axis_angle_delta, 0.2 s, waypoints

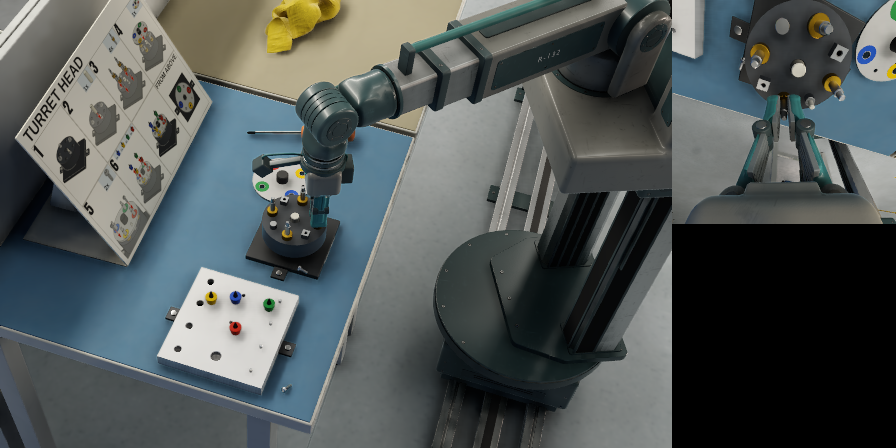R 558 231 887, 0 0 -100, 0 -100 0, 8. Camera 724 1187 2065, -13 -62 -78, -99 12 7

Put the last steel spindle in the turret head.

position: 0.0 0.0 -0.1; rotation: 0.11 0.99 0.12 0.1; gripper: 2.3
